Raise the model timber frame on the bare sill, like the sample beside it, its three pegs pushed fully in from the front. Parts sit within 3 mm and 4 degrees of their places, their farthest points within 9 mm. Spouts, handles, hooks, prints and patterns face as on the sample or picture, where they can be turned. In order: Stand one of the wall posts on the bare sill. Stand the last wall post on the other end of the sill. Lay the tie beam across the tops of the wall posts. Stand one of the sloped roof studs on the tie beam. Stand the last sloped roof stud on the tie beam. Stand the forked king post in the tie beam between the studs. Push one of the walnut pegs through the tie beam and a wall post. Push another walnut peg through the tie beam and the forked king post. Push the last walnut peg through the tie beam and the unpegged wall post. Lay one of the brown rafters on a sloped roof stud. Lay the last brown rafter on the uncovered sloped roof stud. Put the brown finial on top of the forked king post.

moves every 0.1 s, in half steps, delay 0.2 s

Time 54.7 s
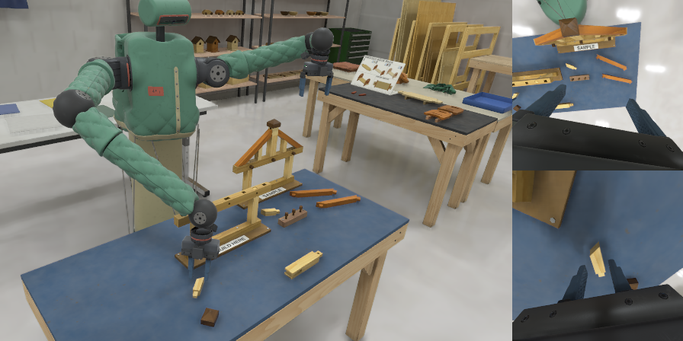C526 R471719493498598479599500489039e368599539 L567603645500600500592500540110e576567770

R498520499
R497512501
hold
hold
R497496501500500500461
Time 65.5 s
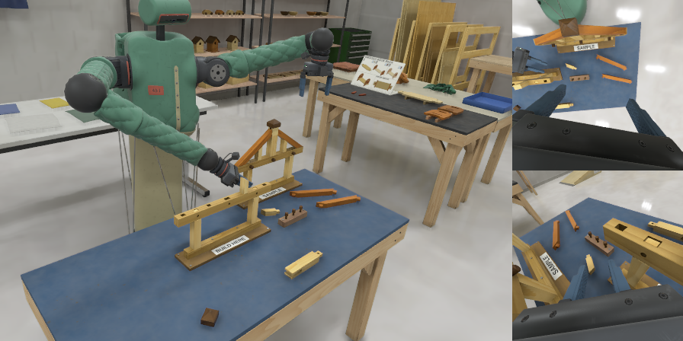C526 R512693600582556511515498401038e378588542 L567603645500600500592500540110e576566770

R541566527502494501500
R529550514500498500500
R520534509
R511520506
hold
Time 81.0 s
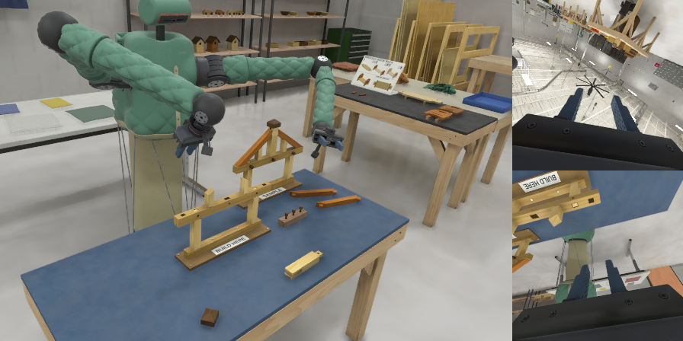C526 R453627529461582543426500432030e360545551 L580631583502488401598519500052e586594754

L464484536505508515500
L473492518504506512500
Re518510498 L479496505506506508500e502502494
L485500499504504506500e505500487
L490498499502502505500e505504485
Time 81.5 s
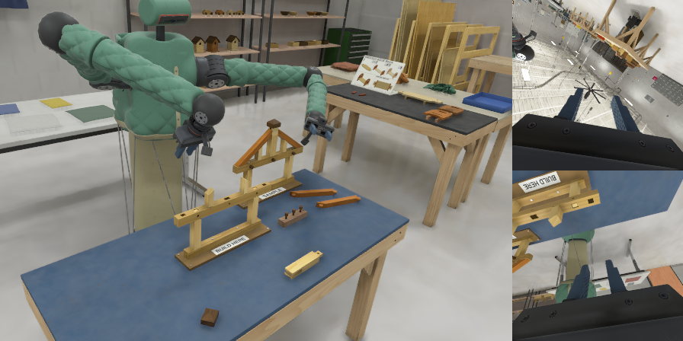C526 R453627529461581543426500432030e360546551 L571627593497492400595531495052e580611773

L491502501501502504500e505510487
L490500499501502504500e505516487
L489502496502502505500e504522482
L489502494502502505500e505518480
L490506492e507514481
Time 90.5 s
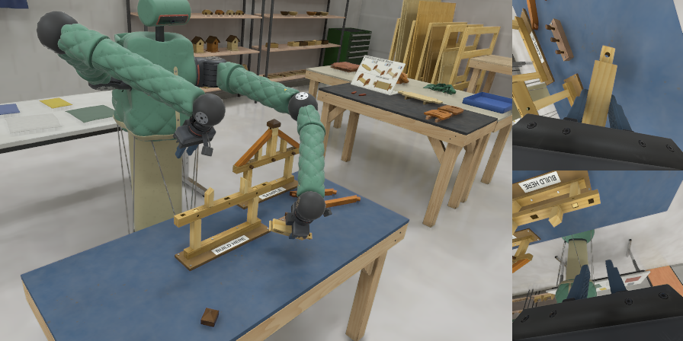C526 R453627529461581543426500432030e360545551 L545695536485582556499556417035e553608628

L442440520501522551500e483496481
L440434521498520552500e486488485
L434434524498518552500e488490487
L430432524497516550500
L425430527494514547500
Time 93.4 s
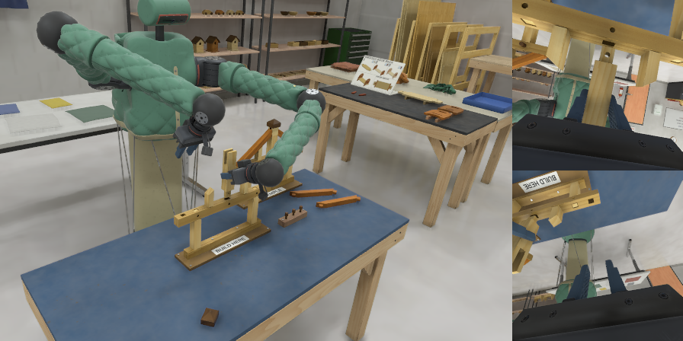C526 R453627529461581543426500432030e360545551 L486656557438541567427500432035e562607638

L497500503
L497504503
L497504503
L497504503
L497506503
L497508503
L497506501
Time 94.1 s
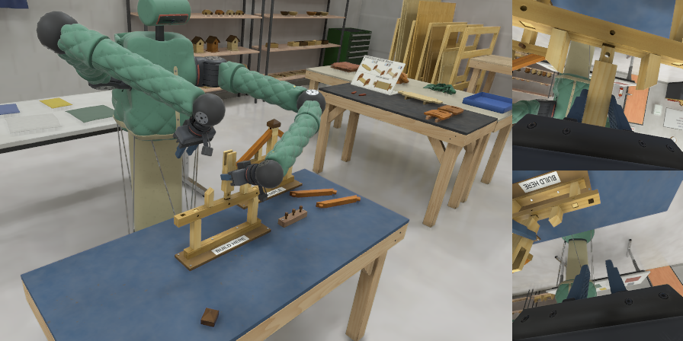C526 R453627529461581543426500432030e360545551 L486657557438541567427500432035e562608639

L497506501
L497510501
L497512501e486508485
L495510502499502497500
L495508502
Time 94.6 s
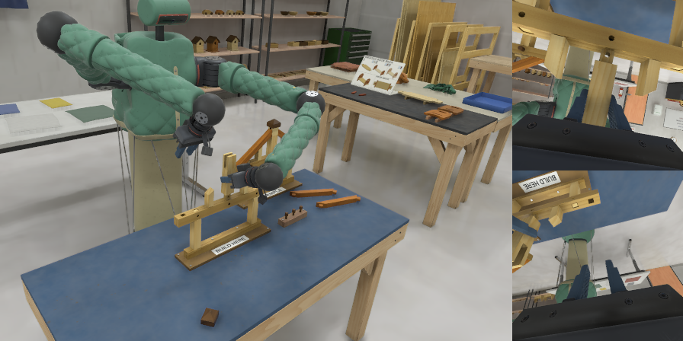C526 R453627529461582543426500432030e360545551 L486660557438541567427500432035e562609638

L497510503
L497510501
L497510501
L497510503498498499500
L497510503
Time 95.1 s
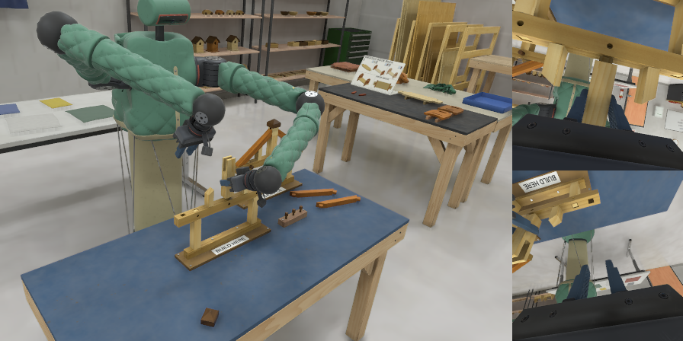C526 R453627529461581543426500432030e360545551 L486663558439542567426500433035e561610638

L495510502
L495508502
L495506502
L497510503
L497512503
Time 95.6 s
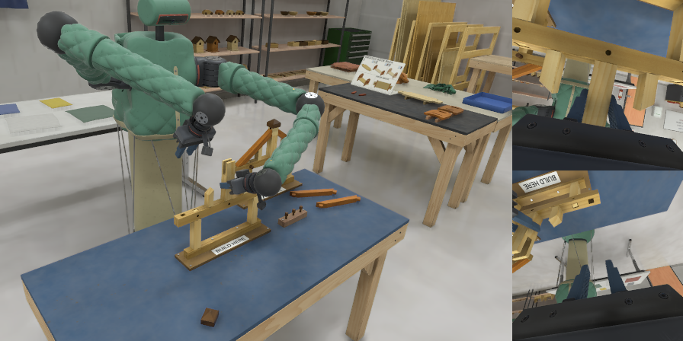C526 R453627529461582543426500432030e360545551 L486666558438542566427500432035e562611638

L496516505
L497498501
hold
hold
hold
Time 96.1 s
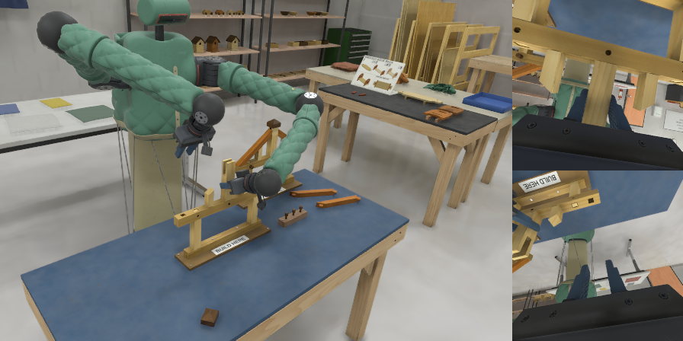C526 R453627529461582543426500432030e360545551 L486666558438542566427500432035e561611638

hold
hold
hold
L497498501500500500510
L497498501500500500509
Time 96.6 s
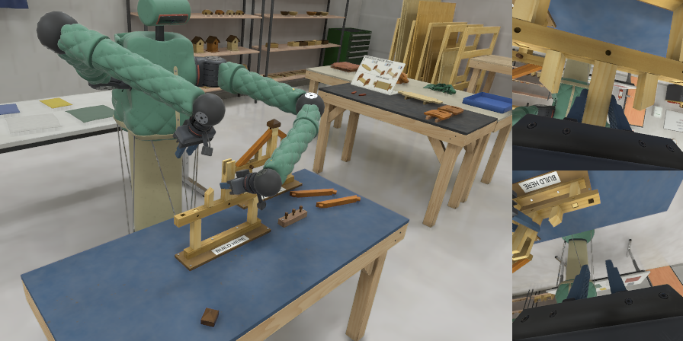C526 R453627529461582543426500432030e360545551 L486666558438542566427500432035e562611638

hold
hold
R500498506498500499470 L498494499
R504502514497500497500 L504488495
R515498524491500490500 L513480488
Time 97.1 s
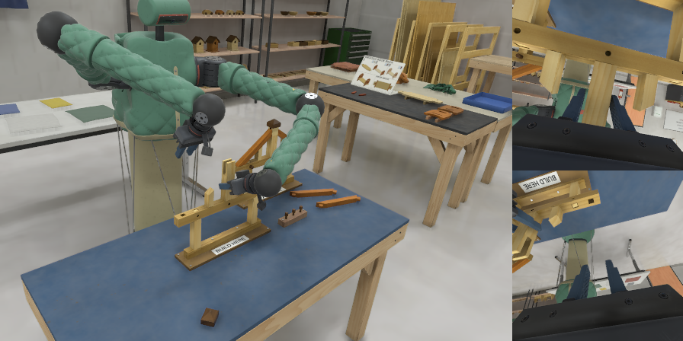C526 R453627529461582543426500432030e360545551 L486666558438542566427500432044e561611638

R524492534483500483500 L521470476
R533482544473500474500 L528464474497500503500
R540478550467500467500 L531464479492500506500
R548478557462500463500e484458522 L534470493484500509487
R552486563460500463500e491456525 L538478507474498514500
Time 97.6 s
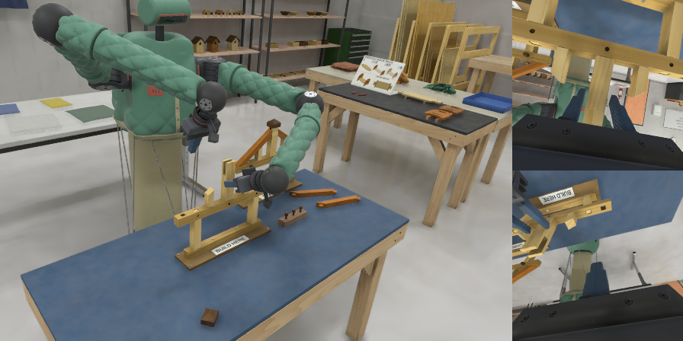C526 R459626537473592529427500432000e357540553 L492660552437542566427498432044e560609636

R555494566462500463500e500460523 L543490523464498519500
R556500569462502463500 L545498535456500523500
R556504569462502463500 L549506543452502523500
R555504568464500464500 L547512546450502523500
R550504562467500467500 L549514547448502520500
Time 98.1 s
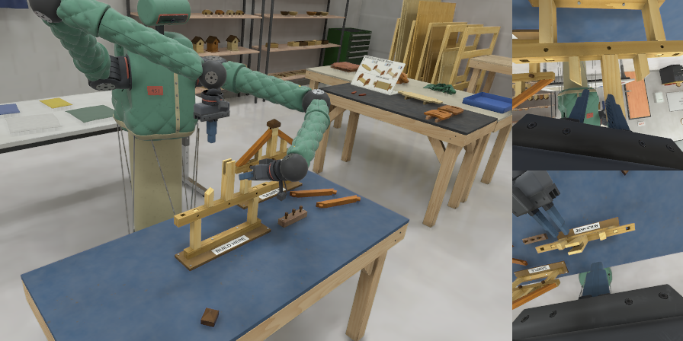C526 R474625553504600495426500433000e352525562 L503657557430549552430467437031e569610649

R543506558470500470500 L550520551450502516500
R537510547475500474500e559462544 L552522552450502514500e534524590
R528518540478500477500 L552526552451502512500
R525530536479500480500 L555526553450504510500
R525544536479500480500 L554528553451504506500
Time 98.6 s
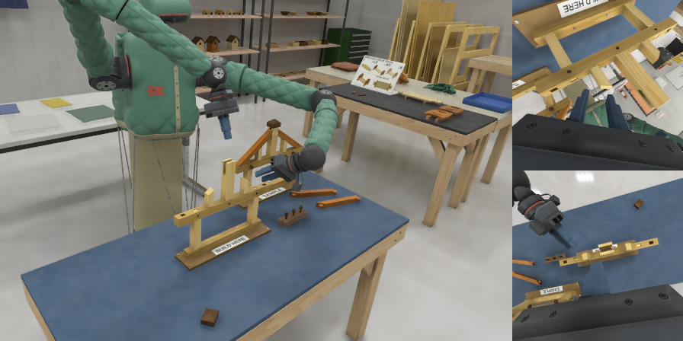C526 R485627566528591470426500433000e361510575 L515662568423555532436435459031e582616674

R526562535478500479500 L557532554449504505500
R524576534478500479500 L555532553452504504500
R523592531479500480500e589588453 L557534554451504502500
R522602529481500481500e591608445 L555532553449506499500
R521606524481500481500e594618448 L555534555450506497500
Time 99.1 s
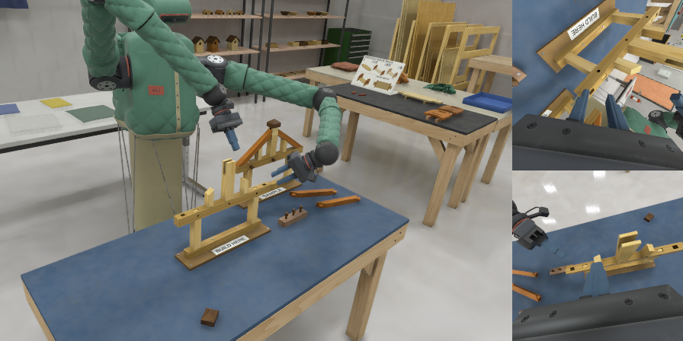C526 R494643577544576452426500432000e379511579 L532671583420559506441420499031e588621702

R520608522481500483500e592624454 L555534555453504496500
R519608519483500483500e591628464 L557536556451504494500
R518600515486500486500e581618475 L555536553450506491500
R516588508488500487500e568608482 L556538552451506489500
R516570502491500490500e535614468 L552538550452504487500
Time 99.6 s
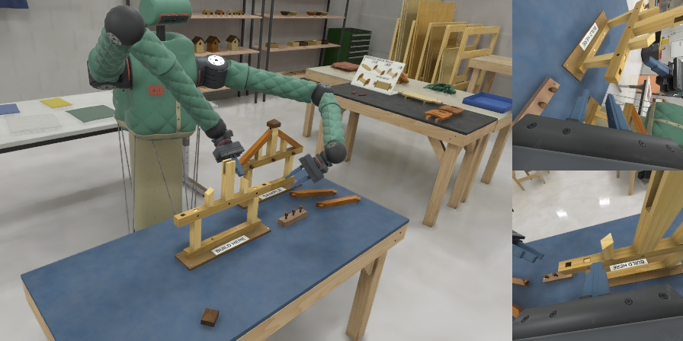C526 R500671582555560441427501432000e401539567 L547681597421559483439430536031e589622728

R515550495494500494500e508604460 L552542550450504485500
R510528489497500497500e502568475 L549542547451504483500
R505508491e506528494 L547542542453504482500
L545544541454504480500
R499498502 L539544535459502479500
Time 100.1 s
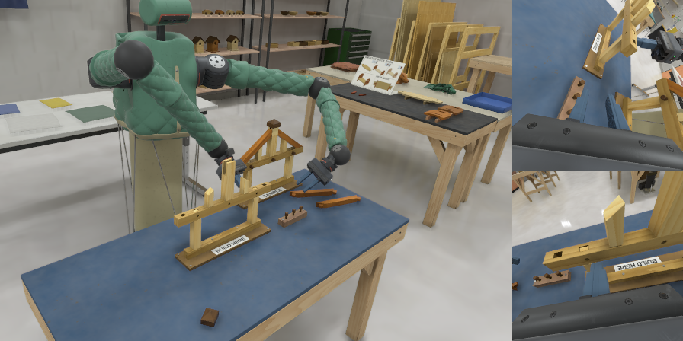C526 R504686581558553438427501432000e408562560 L562692609428556460434460564031e587618749

L529540527464502481500
L516534516472502484500
L508532507479500488500
L502526501486500491500
L494520498491500495500
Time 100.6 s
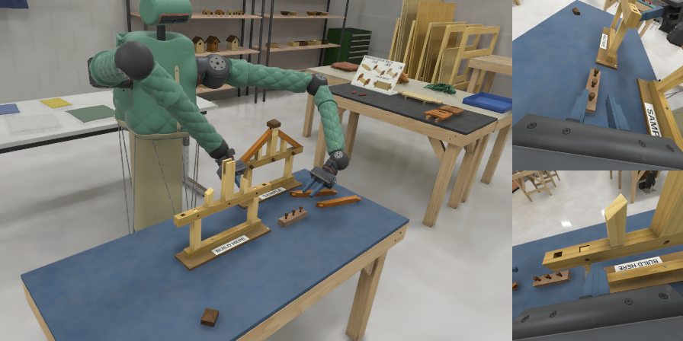C526 R505686581558553438427501432000e408563560 L570704616435552444432494573031e585616758

L493510495
hold
hold
hold
hold
L492502497
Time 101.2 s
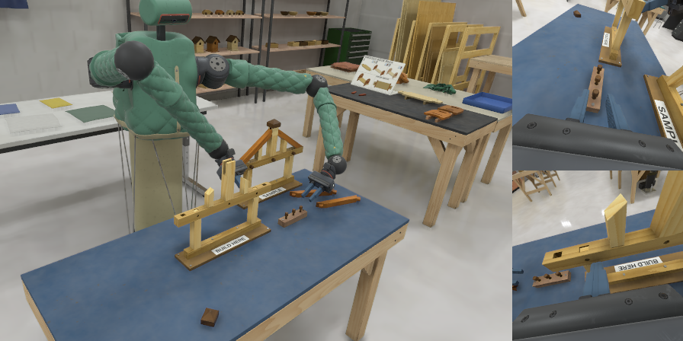C526 R505686581558553438427501432000e408563560 L570708616437550441432500573031e585618758

L488508492
L480516484
L476522479503502499500
L476524479
L479518480
L485512488
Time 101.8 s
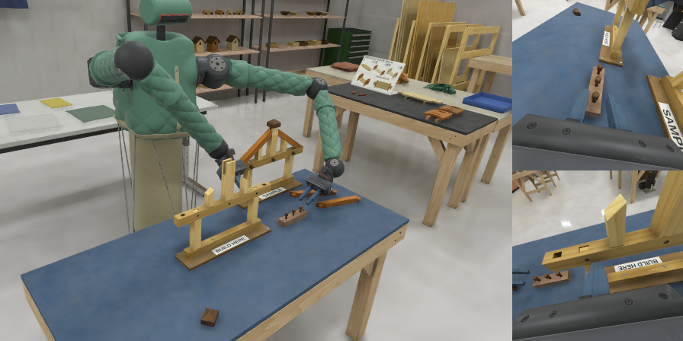C526 R505686581558553438427501432000e408563560 L567711613437550441432499573031e585621754

L489506494
hold
L496498499
L498496499500500500469e503504486
hold
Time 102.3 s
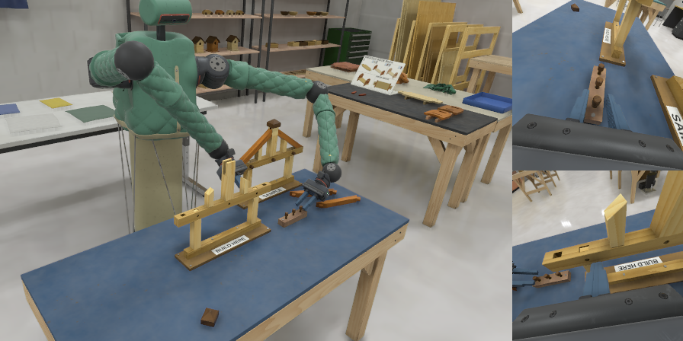C526 R505686581558553438427501432000e408563560 L563716610436551442432499573031e585624751

L497496501
hold
hold
hold
hold
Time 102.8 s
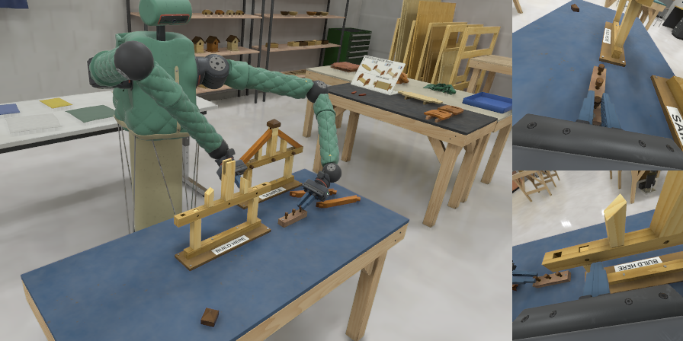C526 R505686581558553438427501432000e408563560 L563715609436551442432499574013e586624751

hold
L497490501
L497478501
L498460499
L497444497501498503500
L489432488511496510500
L478426477521494518500
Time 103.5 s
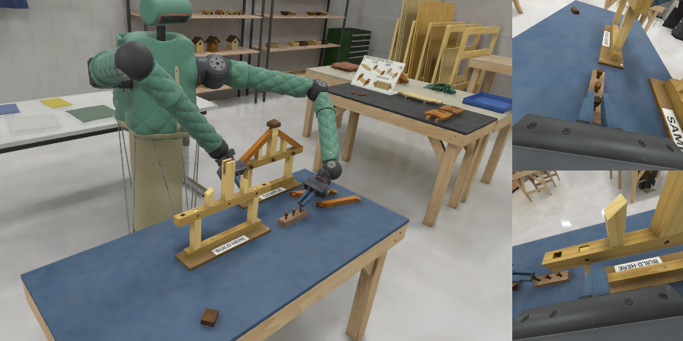C526 R505686581558553438427501432000e408563560 L563711609436551442432499573013e586622752

L470432464529492525500
L465440456534490529500
L460446450539490533500
L459450447540490531500
L458456445541490529500e509514425
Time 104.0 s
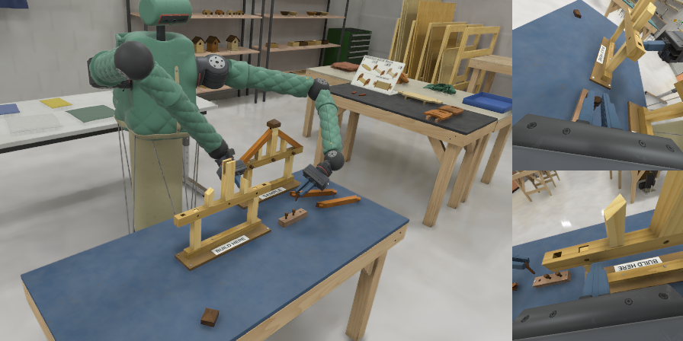C526 R505686581558553438427501432000e408563560 L557694601430551450430468564013e587620748

L455458440541490527500
L455462440542490525500
L453466441543490523500
L455470440543490523500
L452472437545490522500
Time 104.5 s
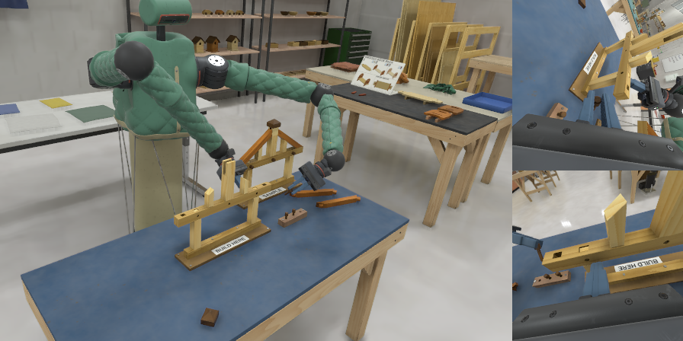C526 R505686581558553438427501432000e408563560 L547684586421549462439431539013e589623731

L454478439548490521500
L455484442548492521500
L458492445548492519500
L460498450549492517500e486506406
L462506463543492515500e486506419
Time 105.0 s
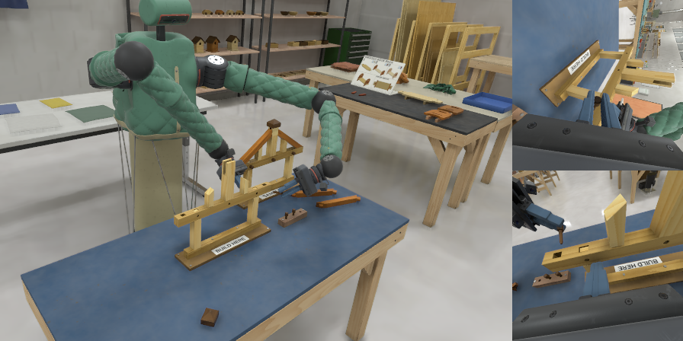C526 R505686581558553438427501432000e408563560 L535679570414545475453412501013e588625710

L462510476538494513500
L463516496529496508500
L463516508520498505500
L474510514510498501500
L482506515
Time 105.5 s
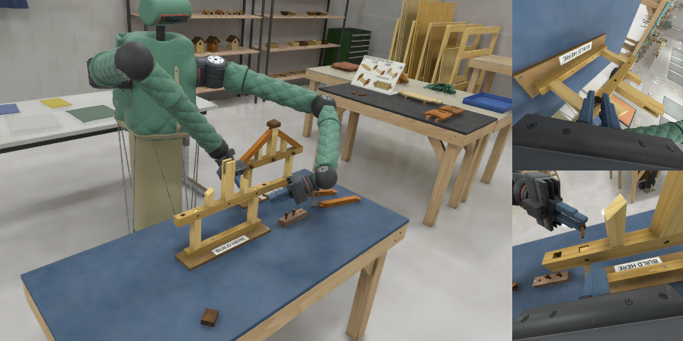C526 R505686581558553438427501432000e408563560 L526683563411542486464413468013e586626694

L490502509
hold
hold
hold
hold
R497496501 L497496503
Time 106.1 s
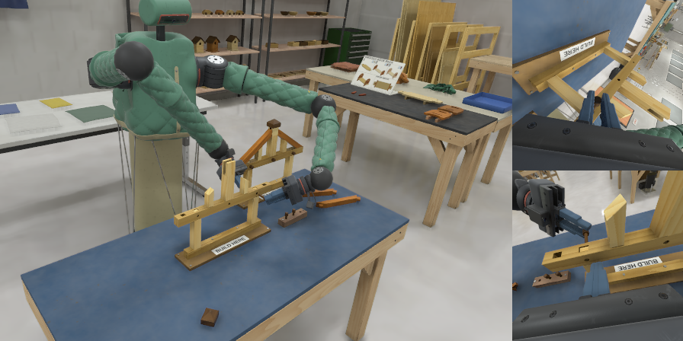C526 R505686581558553438427501432000e408563560 L523685565410542487464413465013e586626694

R499494497498500499500 L494496506
R502494494496502499500 L491496507499500502500
R502496494496502499500 L490498509
R504498495 L490498509
R502496494498500499500 L490496509
R501496496 L488496509
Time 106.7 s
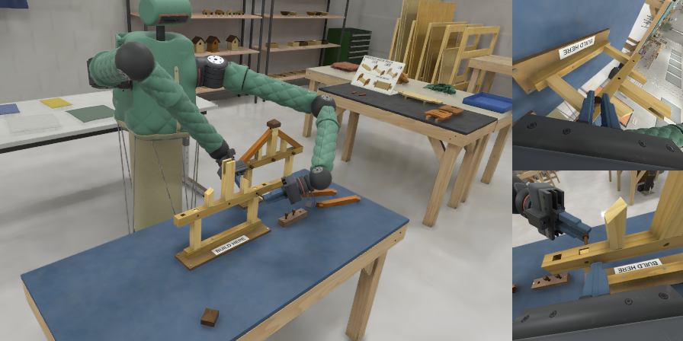C526 R505686580558552437426500433000e409563560 L522685566410541486465413465013e586627695

R501496498 L488498509
R501496496 L486498510
R502496494 L486498510
R505496493 L483498511
hold
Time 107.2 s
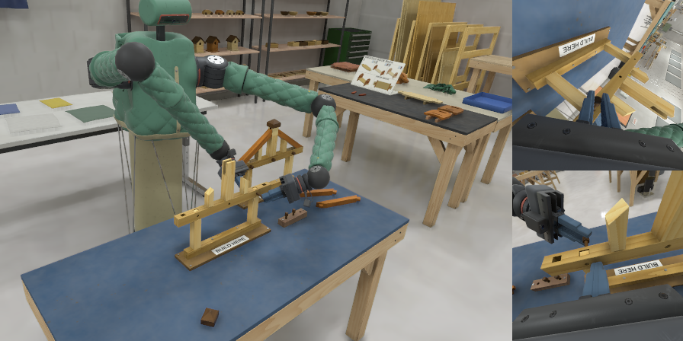C526 R506686580558551437426500432000e409564560 L521685568410542486465413466013e586627697

L487498508
hold
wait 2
R503496491500500500500 L487498506
L484498509
R503496492500498500500 L483498513
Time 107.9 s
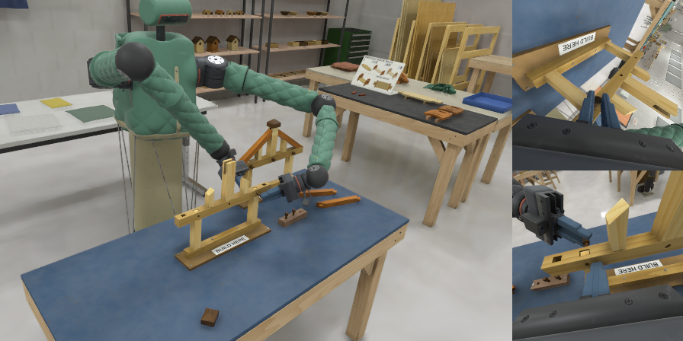C526 R506686580558551437426500432000e409564560 L520685569410542486465413466013e586627698

L482498515
L480498514
L480498514502502501500
L480498514
L482498515
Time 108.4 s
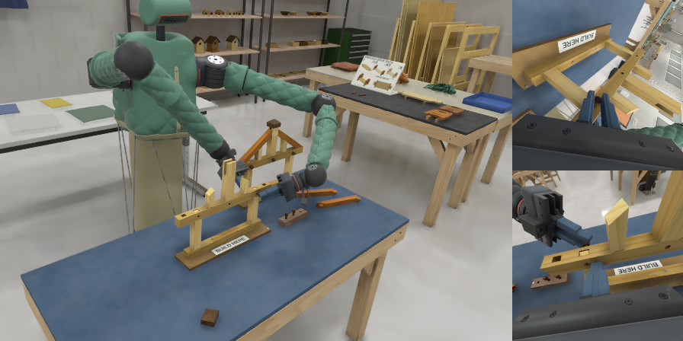C526 R506685579558552438427499431000e408563560 L518685571410542485465413466013e587626699

L483498513502500501500
L483498513
R505496491 L480498514
R507498487e509504503 L480498514
R510498484e506506500 L481498512501502503500
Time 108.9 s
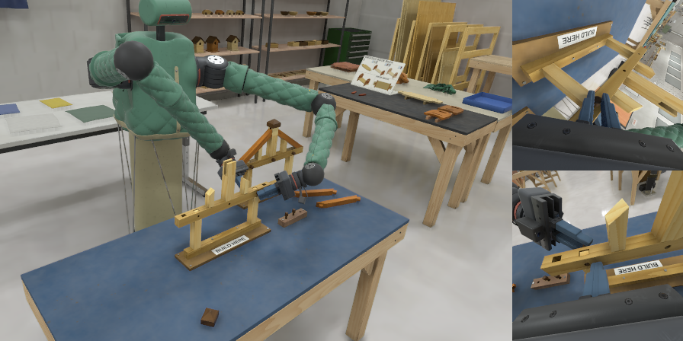C526 R506685579558552438427499431000e408563560 L516685573410542485465413465013e587626701

R514496479e506510500 L479498512
R497496501500500500500e504508499 L497496501500500500500
L496498501502502501500
hold
hold
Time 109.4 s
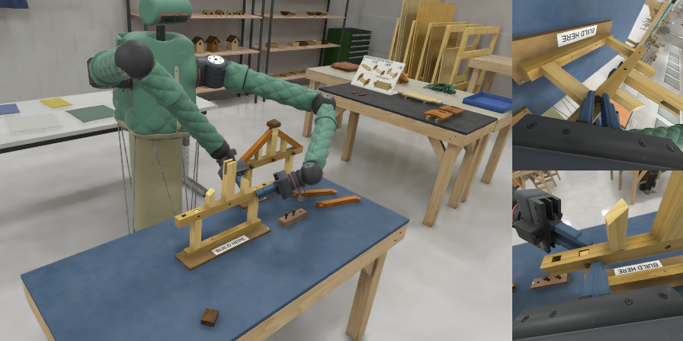C526 R506685579558553438427499431000e408562560 L515685574410542484466413464013e587626702

L497496501
hold
L497496501500500500510
R498498499499502497500 L497496501500502500500
hold
R497498501
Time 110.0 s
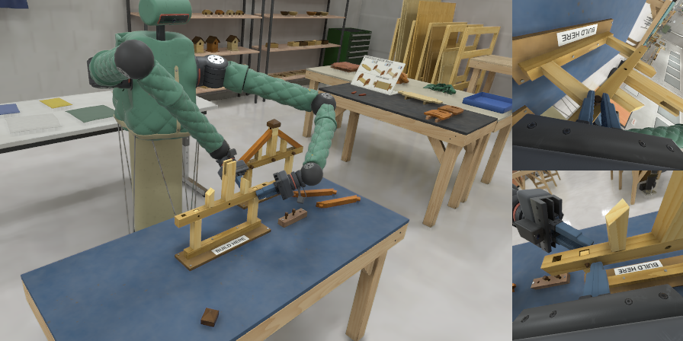C526 R506685579558553438427499431000e409562560 L515685574410541485466413464013e587626702

R497496501
R494496506 L502496501
R487494512499500502500 L511492500500498500500
R477496517501498504500 L527488497498498499500
R467496516505498504500 L544484494
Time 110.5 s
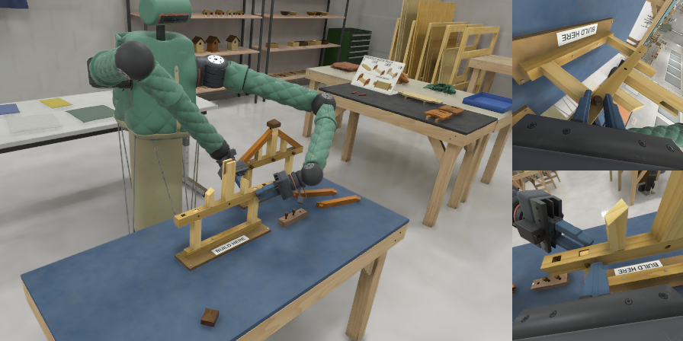C526 R506685579558552437427500432000e409563560 L516685573410541486466413464023e587626701

R458496500509500505500e475490491 L554486498489500496500
R452496479509502510500 L553492506477502492508
R446496462512500513500e430492469 L548504521464506487500
R437494450516500514500e388520444 L544512532455508484500
R436496448516500514500e379534440 L542520542449508482500
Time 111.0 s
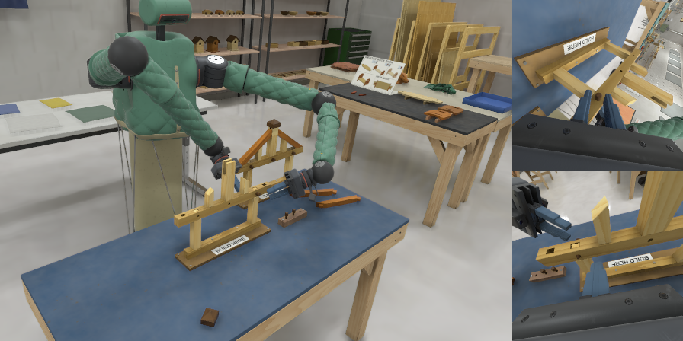C526 R498685580555558440427499432000e403559559 L527682573411542482463411472023e588625705

R446496455515500512500e396538453 L540524548446508479500
R470496464509500510500e427538466 L543526551449510478500
R490498467506500506500e448546473 L548528555449510476500
R504500472505500504500e467544480 L550528556450510474500
R508500477e478544484 L550530558450510472500
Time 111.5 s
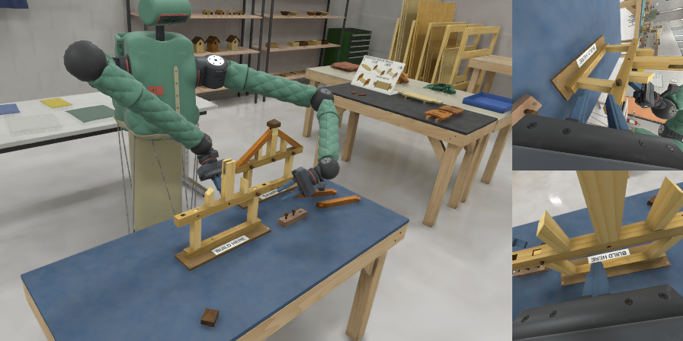C526 R484685568548571448427499432000e376564546 L539688584417546469448416515031e589626723

R507496487500500500500e494528492 L547524555452510473500
Re503518497 L547526555451512470500
L547524555452512468500
L545526554453512464500
L539524546457512466500
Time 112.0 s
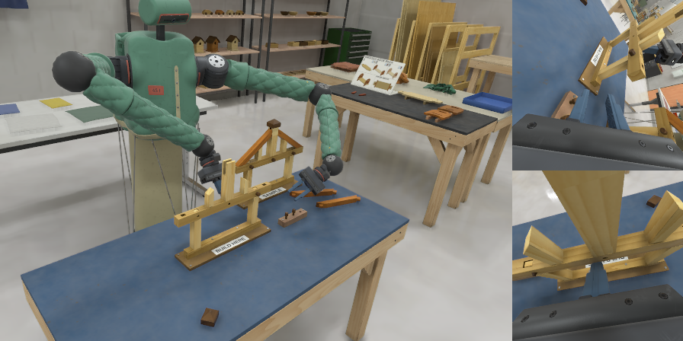C526 R486685563546573450427499432000e369571543 L551695596424548457435441549031e588624741

L532522537461510467500
L523522525466508471500
L510524514474508476500
L497522501484506484500
L491518495494502494500
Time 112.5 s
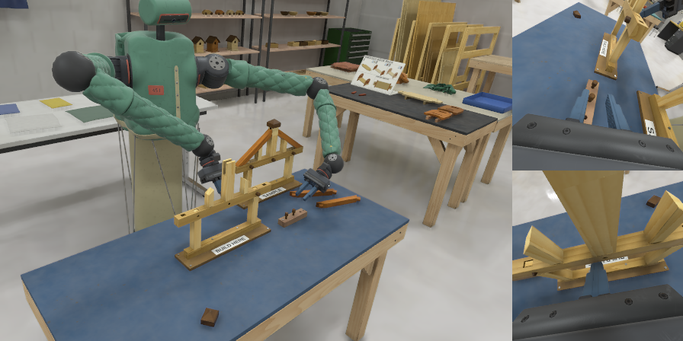C526 R486685563547573450427499432000e369571543 L562703608435550443430489571031e586620753

L489510494497500497500
hold
L496496501500500500500
L497496501
hold
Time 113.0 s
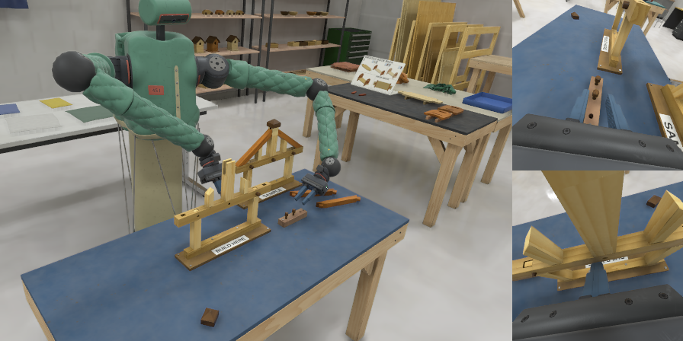C526 R486685563547573450427499432000e369571543 L561708608437551441432500573031e585622753

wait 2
L494502498
L488508492
L481518483
L476524477
L476526479502500501500
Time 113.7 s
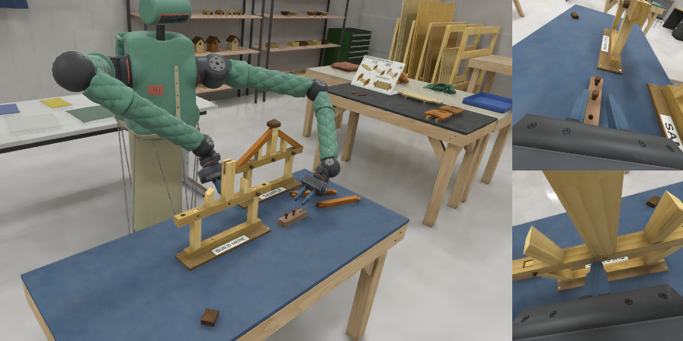C526 R486685563547573450427499432000e369571543 L560709607437550441432500573031e586623752

L479520482
L485512488
L487506493
hold
hold
